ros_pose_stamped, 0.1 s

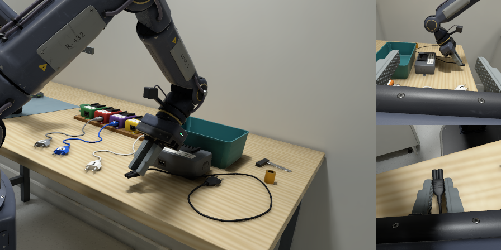R 381 -244 48, -63 -1 -78, 0 100 -1, 17. L 421 117 265, 21 -97 -7, -98 -21 -3, 110. Camera -47 -733 332, 74 62 -26, 66 -74 12
right_pose: {position: {x: 0.3814, y: -0.2436, z: 0.0484}, orientation: {x: 0.001, y: -0.942, z: 0.003, w: 0.335}}
right_gripper: {position: 0.0169}
left_pose: {position: {x: 0.4209, y: 0.1168, z: 0.2649}, orientation: {x: 0.562, y: -0.468, z: 0.538, w: 0.419}}
left_gripper: {position: 0.1100}

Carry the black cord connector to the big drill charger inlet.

right_pose: {position: {x: 0.3846, y: -0.2427, z: 0.0506}, orientation: {x: -0.074, y: -0.955, z: -0.007, w: 0.286}}
right_gripper: {position: 0.0003}
left_pose: {position: {x: 0.4207, y: 0.1166, z: 0.2650}, orientation: {x: 0.561, y: -0.469, z: 0.538, w: 0.419}}
